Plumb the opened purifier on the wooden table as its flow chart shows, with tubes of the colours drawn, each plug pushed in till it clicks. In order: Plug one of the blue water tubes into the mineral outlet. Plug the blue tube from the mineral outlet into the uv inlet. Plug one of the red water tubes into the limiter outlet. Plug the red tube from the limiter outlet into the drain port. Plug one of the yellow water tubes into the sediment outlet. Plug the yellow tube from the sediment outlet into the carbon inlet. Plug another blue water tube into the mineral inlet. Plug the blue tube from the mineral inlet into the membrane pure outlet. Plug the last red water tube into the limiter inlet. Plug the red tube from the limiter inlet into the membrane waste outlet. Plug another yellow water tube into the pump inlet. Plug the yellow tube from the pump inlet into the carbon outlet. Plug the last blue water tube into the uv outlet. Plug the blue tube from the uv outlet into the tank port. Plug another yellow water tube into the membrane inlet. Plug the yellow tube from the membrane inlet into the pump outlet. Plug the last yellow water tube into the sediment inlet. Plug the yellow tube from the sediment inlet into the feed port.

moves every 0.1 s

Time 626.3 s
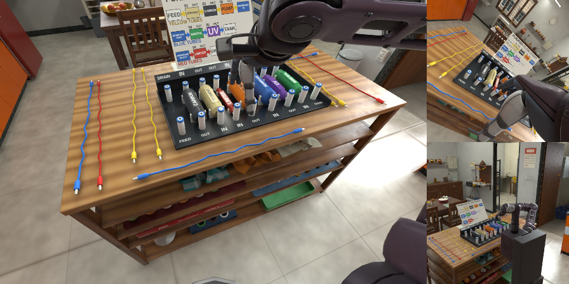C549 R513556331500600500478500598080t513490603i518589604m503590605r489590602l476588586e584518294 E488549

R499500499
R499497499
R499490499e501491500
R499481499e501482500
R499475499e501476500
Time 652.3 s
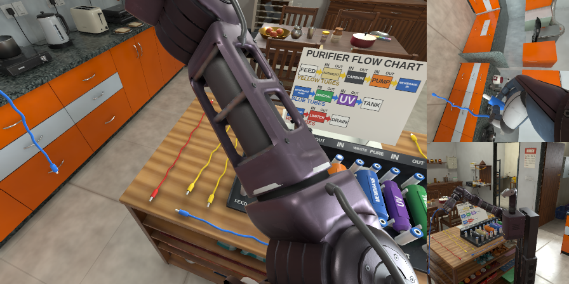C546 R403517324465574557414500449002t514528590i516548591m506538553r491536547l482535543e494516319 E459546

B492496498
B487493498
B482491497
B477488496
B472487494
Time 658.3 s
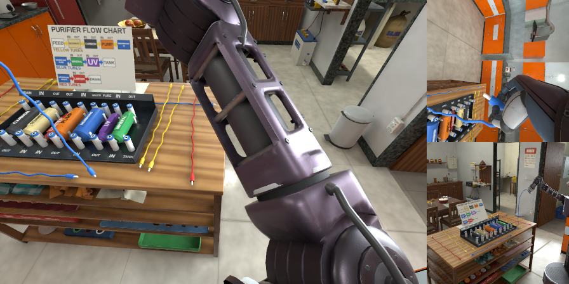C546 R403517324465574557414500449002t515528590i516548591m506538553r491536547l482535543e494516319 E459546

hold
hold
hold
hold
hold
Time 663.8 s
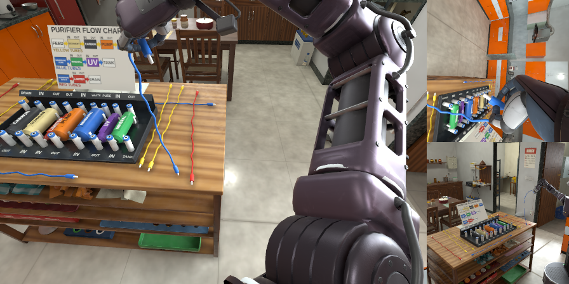C546 R466533342466575557414500448002t514528590i516548591m506538553r491536547l482535543e558530325 E459546

R473517536
R470516539501501501500
R469514540502501501500
R470513541503502502500e472501509
R469513541503504503500e470501508
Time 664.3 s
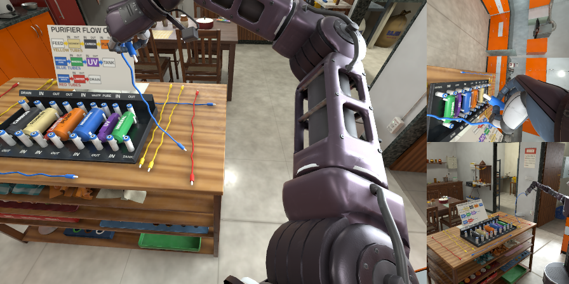C546 R451541364466573559413500450002t514528590i516548591m506538553r491536547l482535543e544531331 E459546

R470513540504505503500e470504507
R470514540505505503500e468505506
R470515541505505503500
R471516540505506503500
R473516537505506503500
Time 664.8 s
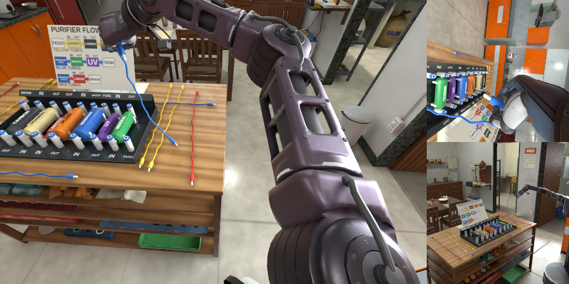C546 R436550386468568567409499458002t514528590i516548591m506538553r491536547l482535543e526534334 E459546

R475515535505505503500
R478513530504504503500
R481511526504504502500
R485509519504504502500
R490506512t504519490i504481486
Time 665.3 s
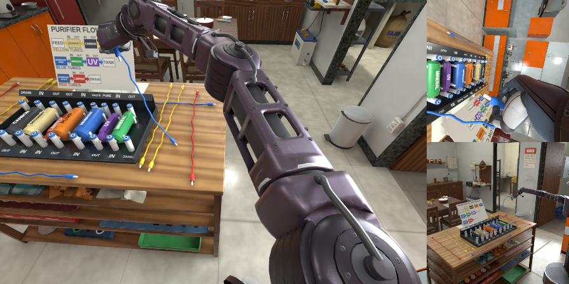C546 R426557400471563572407498464002t514528590i516548591m506538553r491536547l482535543e507540332 E459546

R494502507502502501500
R496501504
hold
hold
hold
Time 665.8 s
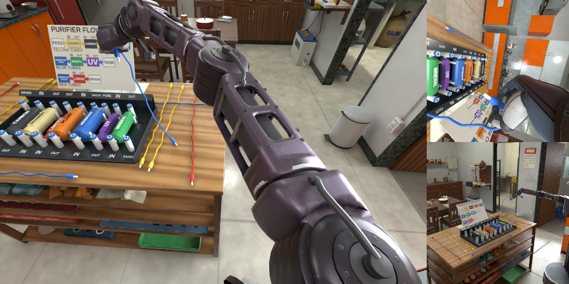C546 R425558402471562573406498465003t515527590i516548591m506538553r491536547l482535543e502541331 E459546

hold
hold
hold
R500498498
hold
R500498498
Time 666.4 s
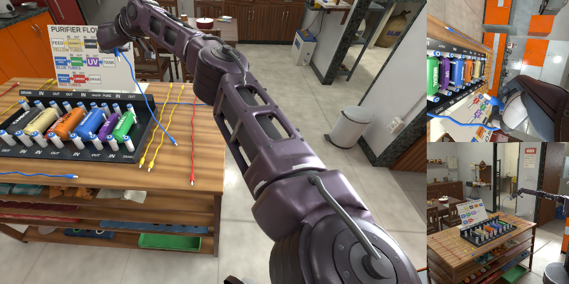C546 R425557402471562573406498466003t515527590i516548591m506538553r491536547l482535543e501541331 E459546

hold
hold
hold
R501499497
R502499496 B502500500
R503499496 B503500500
